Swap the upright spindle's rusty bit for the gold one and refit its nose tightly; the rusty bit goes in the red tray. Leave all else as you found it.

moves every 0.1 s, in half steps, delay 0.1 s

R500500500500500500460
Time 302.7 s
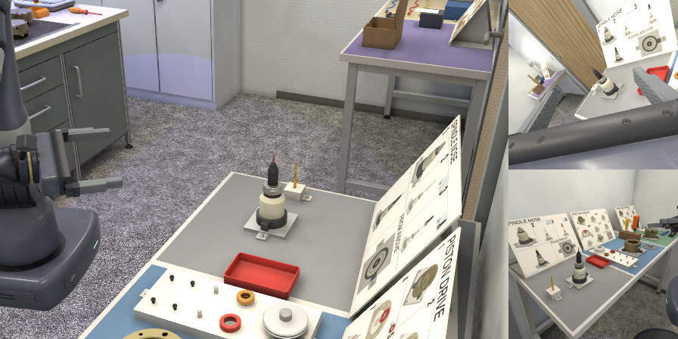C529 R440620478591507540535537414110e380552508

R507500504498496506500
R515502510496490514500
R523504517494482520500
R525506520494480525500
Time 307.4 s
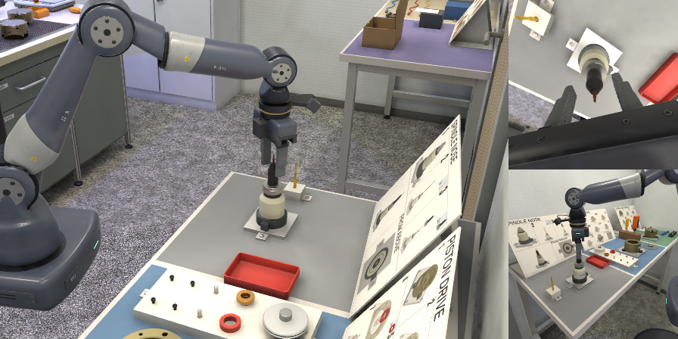C529 R512654526499600499547500412054e434569508

R499540497
R498530499
R498516499
hold
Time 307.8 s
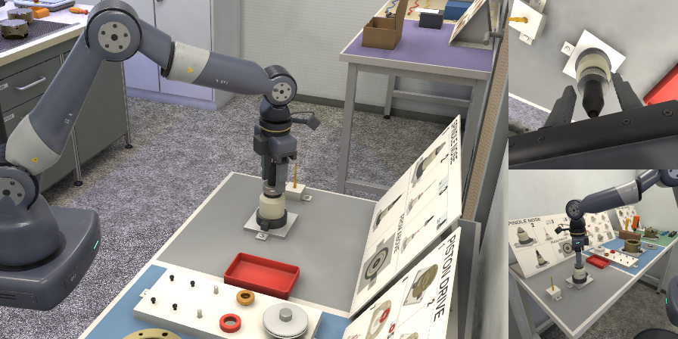C529 R513662526499600499547500412054e437571508

hold
R497498498500500500477
hold
hold
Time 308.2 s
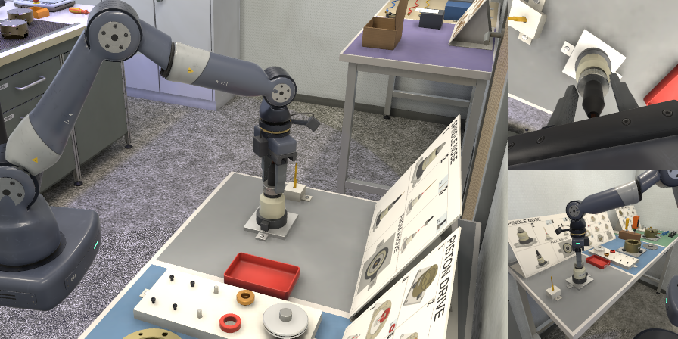C529 R512663526499600499547500412043e437571508

hold
R499498497500492500500
R499498497500454500500
R498498499500412500500
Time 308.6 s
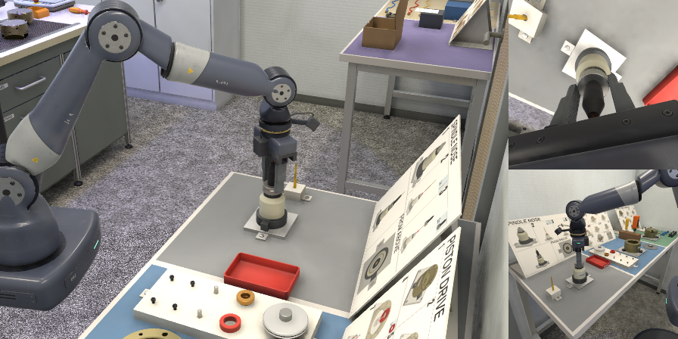C529 R513663526499600499559500419042e437571508

R498496499501392498500
R499496497500388500500
R499496497500392500500
R499496497502390501500
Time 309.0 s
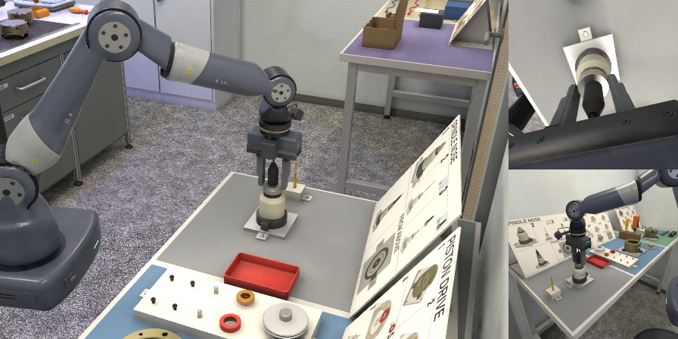C529 R512663526499600499598500478042e437571508

R499496497502390501500
R499496497500392500500
R499496497500390500500
R499496497500390500500
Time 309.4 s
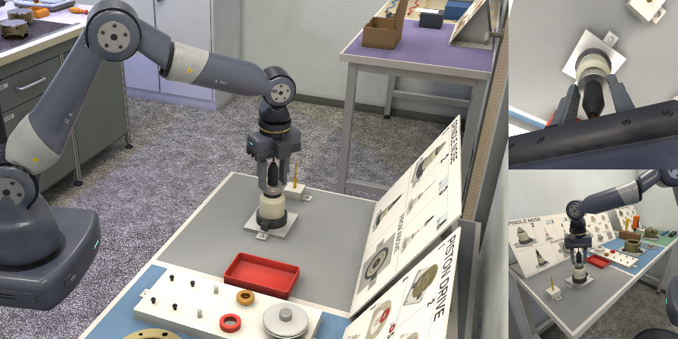C529 R512663526500600500581501558042e437571508

R501496498500392500500
R501496498500390500500
R501496498500390500500
R501496498500390500500
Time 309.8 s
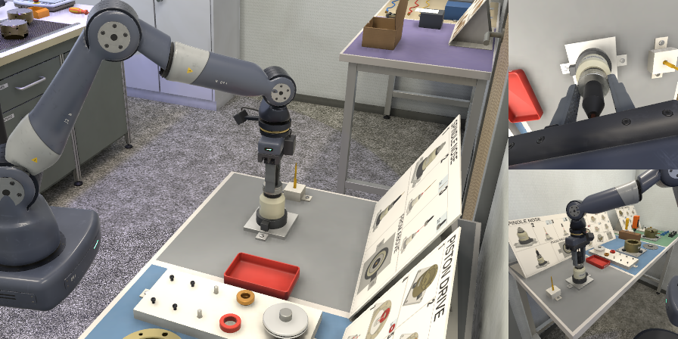C529 R512663526499600499501501600042e437571508

R501496498500390500500
R501496498501390498500
R501496498501390498500
R501496498500392500500
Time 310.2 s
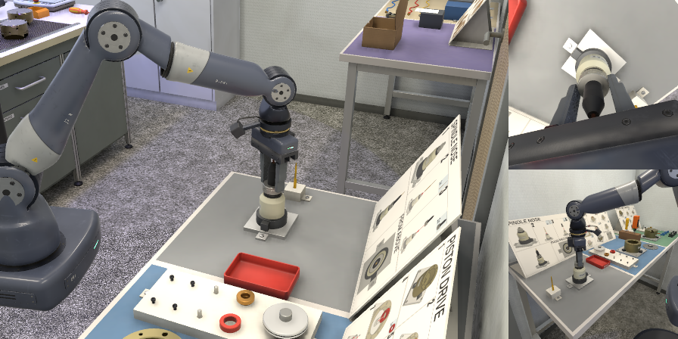C529 R512662526499600499426500568042e437571508

R500496500502390501500
R500496500502390501500
R500496500502392501500
R500496500502390501500
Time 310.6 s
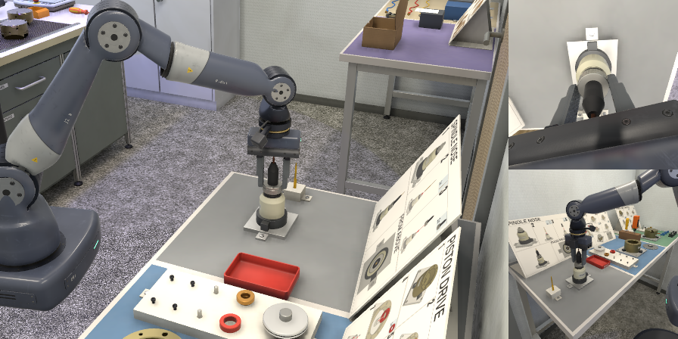C529 R512662526500600499400500502042e437571508

R500496500502390501500
R500494500502390501500
R498494499500390500500
R498494499500396500500
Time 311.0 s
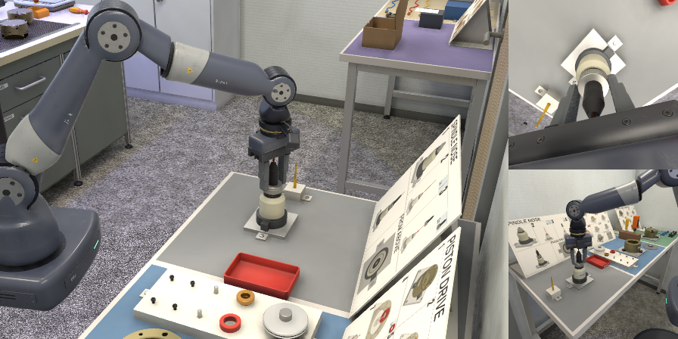C529 R513662526500600500432499427042e437571508

R498494499500436500500
R498494499500478500500
hold
hold
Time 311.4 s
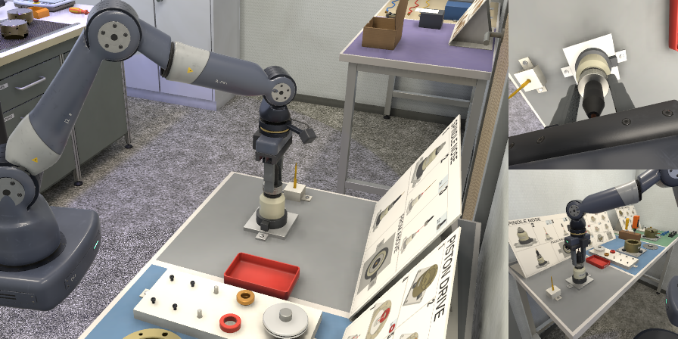C529 R513662526500600499465499406042e437571508

R498496499500500500510
R498496499500500500509
hold
hold
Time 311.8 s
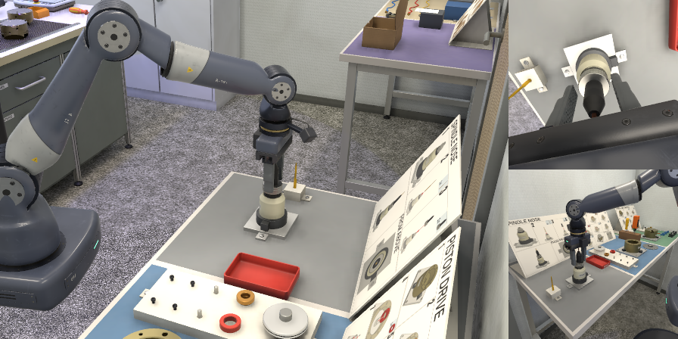C529 R513662526500600499465499406051e437571508

R497498498500508500500
R497498498500544500500
R498498499500582500500
R498500499500598500500
R498500499500600500500
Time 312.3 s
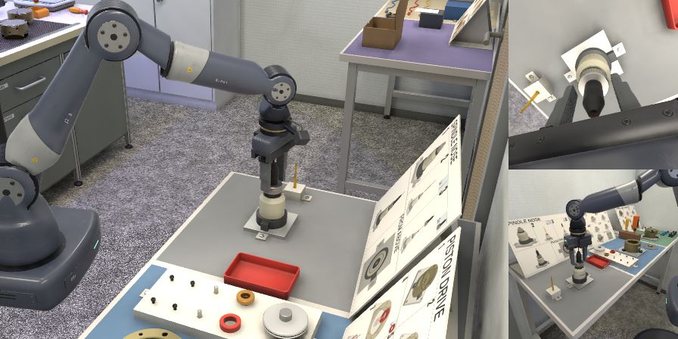C529 R513662526500600499429499429051e437571508

R497500498500600500500
R497498498500602500500
R498498499500602500500
R498498499500600500500
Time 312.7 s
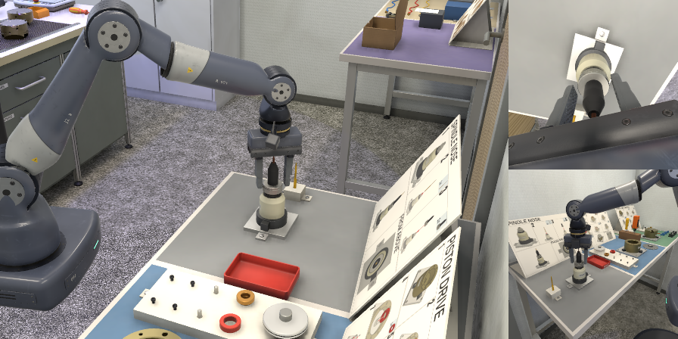C529 R512662526499600499400499499051e437571508

R498498499500600500500
R498498499500602500500
R498500499500602500500
R497500498500602500500
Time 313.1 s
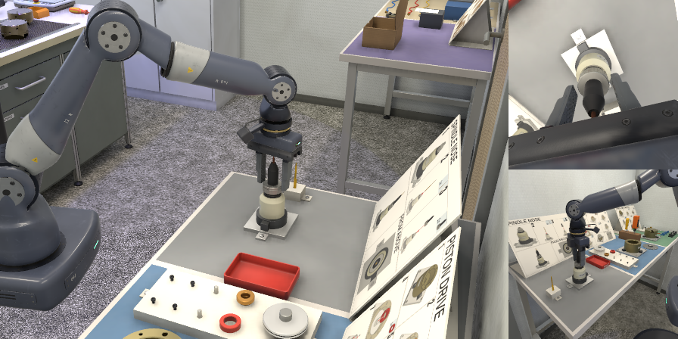C529 R513662526499600500421500562051e437571508

R497498498500602500500
R499498497500602500500
R499498497500602500500
R498500499500600500500
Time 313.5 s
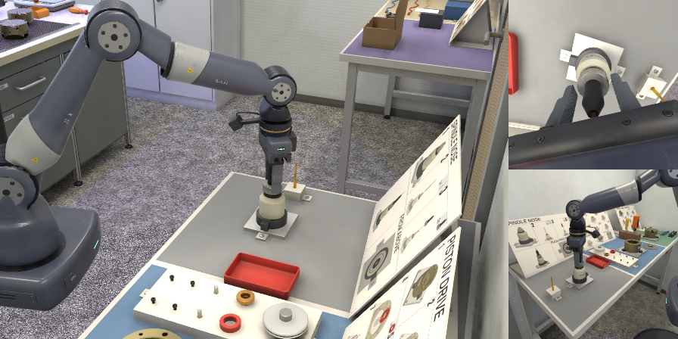C529 R513662526499600500498500600051e437571508

R498498499500600500500
R498498499500600500500
R497498498500602500500
R497500498498602499500
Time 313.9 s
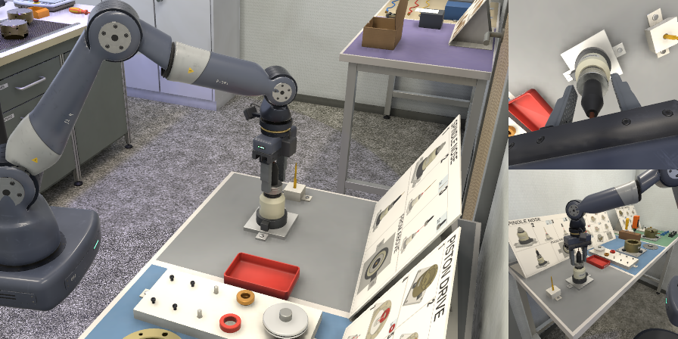C529 R513662526499600500561501579051e437571508

R498500499498600499500
R498498499500602500500
R498498499501602498500
R498498499501602498500
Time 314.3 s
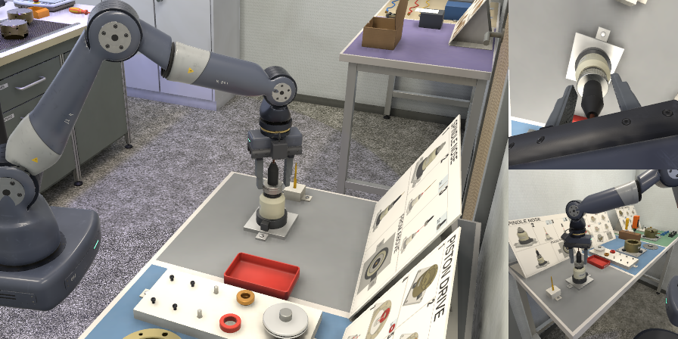C529 R513662526499600499600501504051e437571508

R498498499500602500500
R498498499500600500500
R498500499500600500500
R497500498500594500500
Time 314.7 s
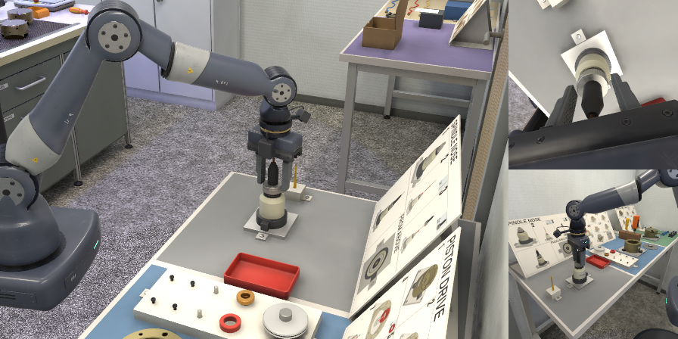C529 R513662526499600500580500440051e437571508

R498498499498560499500
hold
R498498499500502500500
R498498496500500500480
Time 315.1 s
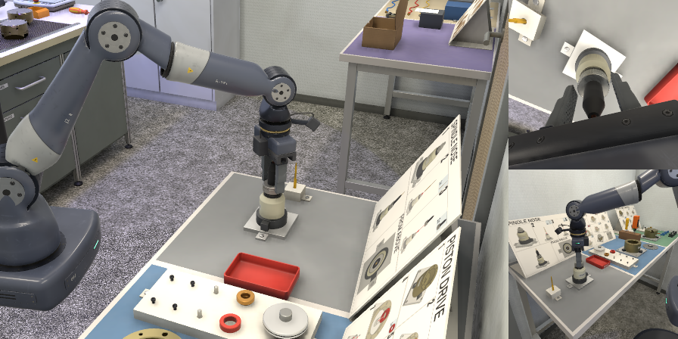C529 R513663526500600499545499411051e437571508

hold
R498498499
hold
R499498497500492500500
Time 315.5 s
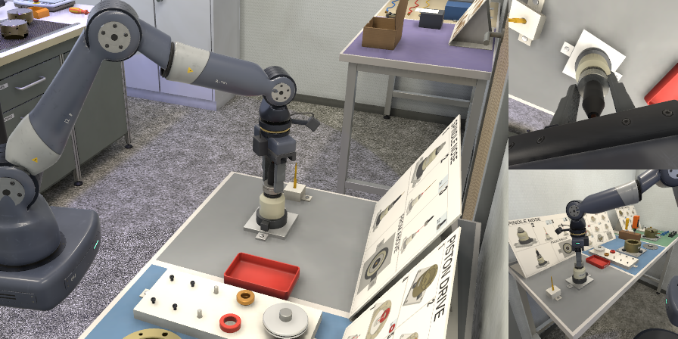C529 R512662526499600499545500411042e437571508

R498498499500452500500
R498498499500412500500
R498498499502394501500
R499498497502392501500
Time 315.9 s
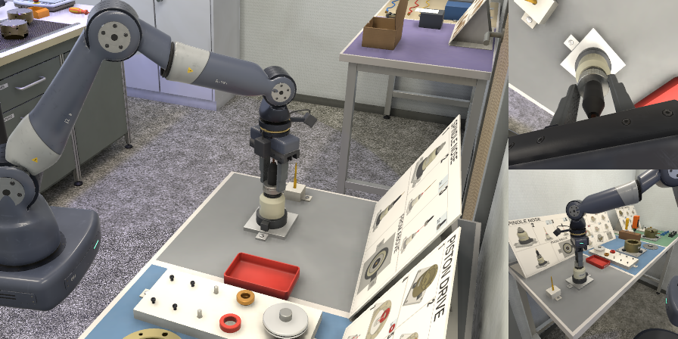C529 R512662526500600499573500432042e437571508

R499498497502390501500
R499498497502392501500
R499498497502388501500
R499498497500388500500
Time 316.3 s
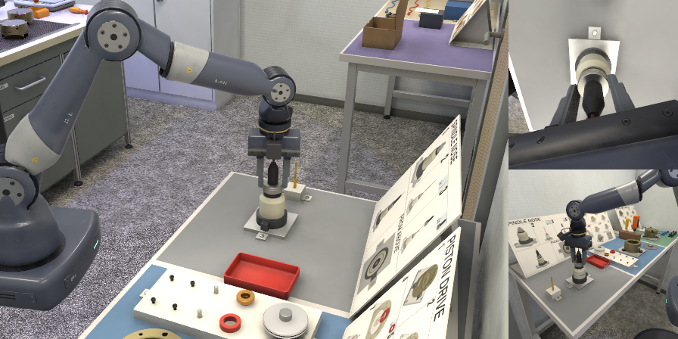C529 R512662526500600499600500507042e437571508

R499498497500390500500
R499498497500392500500
R499498497500392500500
R499498497500390500500
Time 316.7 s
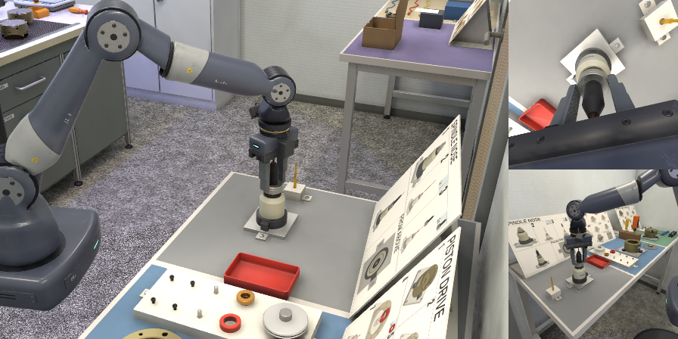C529 R512662526500600500552500585042e437571508

R499498497500390500500
R499498497500392500500
R499498497500390500500
R499498497500390500500
